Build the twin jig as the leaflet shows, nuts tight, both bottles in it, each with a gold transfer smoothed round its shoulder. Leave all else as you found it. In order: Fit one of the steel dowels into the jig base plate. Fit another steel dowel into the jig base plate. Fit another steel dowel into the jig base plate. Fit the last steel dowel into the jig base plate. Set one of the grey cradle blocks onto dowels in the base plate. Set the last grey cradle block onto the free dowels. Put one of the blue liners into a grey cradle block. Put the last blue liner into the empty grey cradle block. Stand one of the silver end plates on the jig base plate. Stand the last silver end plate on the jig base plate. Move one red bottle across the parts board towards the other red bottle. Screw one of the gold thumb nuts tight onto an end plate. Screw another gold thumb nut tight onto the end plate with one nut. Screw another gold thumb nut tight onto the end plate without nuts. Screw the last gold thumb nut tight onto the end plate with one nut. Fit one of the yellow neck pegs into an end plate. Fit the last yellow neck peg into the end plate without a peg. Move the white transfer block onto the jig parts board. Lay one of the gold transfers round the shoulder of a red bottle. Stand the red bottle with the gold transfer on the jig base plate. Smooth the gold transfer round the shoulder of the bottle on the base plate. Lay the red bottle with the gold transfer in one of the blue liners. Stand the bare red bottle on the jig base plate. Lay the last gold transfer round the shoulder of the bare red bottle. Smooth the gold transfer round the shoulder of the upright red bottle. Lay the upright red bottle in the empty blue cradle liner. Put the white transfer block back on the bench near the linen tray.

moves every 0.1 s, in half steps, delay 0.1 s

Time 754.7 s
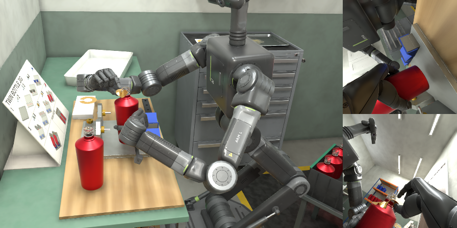C527 R459626536563527427518404479008t515531625i516563626m506544575r490540566l479539560e484651615 L467660534438534571424498435069t517499626i521414626m505415626r488415623l473406607e546663462

R500494494
R502496494500498500500
R502496494
R502496494 Li499531494r501509499l501502501
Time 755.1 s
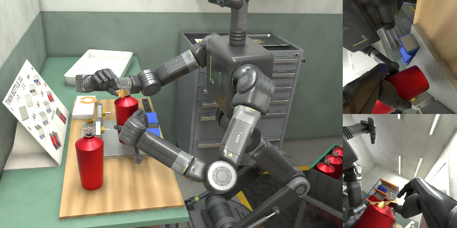C527 R458626534564527428518404479008t515531625i516563626m506544575r490540566l479539560e483650613 L467660534438534571424498435069t517499626i521414626m505415626r488415622l473406607e546663462

R502494494
R502494494
R504496495 Li499530495l501494497
hold
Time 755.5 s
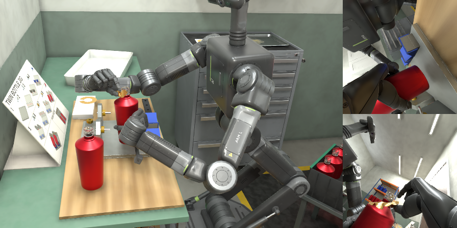C527 R458625533564527428518404479008t515531625i516563626m506544575r490540566l479539560e483649611 L467660534438534571424498435069t517499626i521414626m505415626r489415622l473402606e546663462

hold
R501496503 Lt495447491m500515497r500508499l499497498
hold
hold
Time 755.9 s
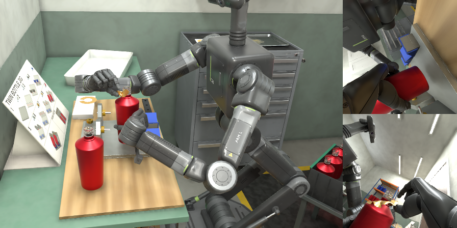C527 R458625532564527428518404479008t515531625i516563626m506544575r490540566l479539560e483649611 L467660534438534571424498435069t514499625i521414626m505414626r488414622l473397603e546663462

hold
R506498502
R508500501
R508500501 Lt497448492l499499500
R508498501
